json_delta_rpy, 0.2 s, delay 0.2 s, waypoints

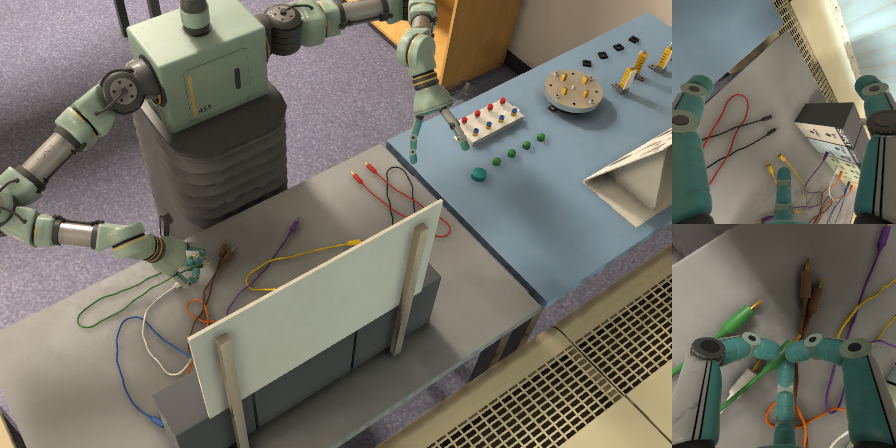R 342 -220 881, 4 57 -82, 90 34 28, 9, tips 0 -13 132, 9 5 130, -12 8 132. L 509 380 1099, 73 -9 -67, 67 -7 74, 142, tips 0 82 147, 71 -41 147, -71 -41 147. Base. Camera 1300 -538 2317, -49 37 -79, 57 82 3

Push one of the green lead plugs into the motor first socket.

{"right": {"position": {"x": -32.2, "y": 38.1, "z": 1.2}, "rotation": {"roll": 0.2, "pitch": 0.1, "yaw": 0.1}, "grip": 0.00, "thumb": {"thumb_x": 0.0, "thumb_y": 3.4, "thumb_z": -2.4}, "index": {"index_x": -0.1, "index_y": 0.1, "index_z": 0.6}, "middle": {"middle_x": 5.0, "middle_y": -7.5, "middle_z": -5.5}}, "left": {"position": {"x": -0.2, "y": 0.1, "z": 0.0}}, "base": {"forward": 0.1, "left": 0.0, "turn_left": 0.0}}
